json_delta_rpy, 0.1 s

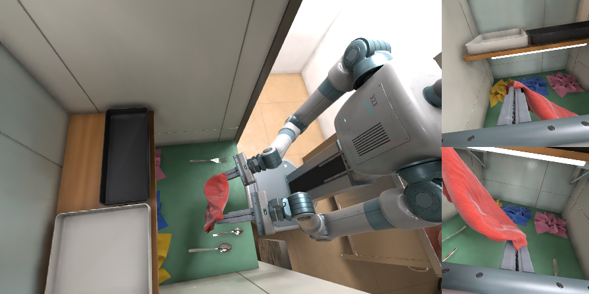R 591 35 950, 88 16 -44, 18 -98 0, 2. L 603 203 1103, 91 0 -40, 0 -100 0, 2. Base. Camera 696 257 1850, -16 -38 -91, -98 13 12

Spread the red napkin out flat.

{"right": {"position": {"x": 0.1, "y": -5.8, "z": 9.0}, "rotation": {"roll": 0.0, "pitch": 0.1, "yaw": -1.1}, "grip": 0.00}, "left": {"position": {"x": -1.4, "y": 0.8, "z": -4.2}, "grip": 0.01}}
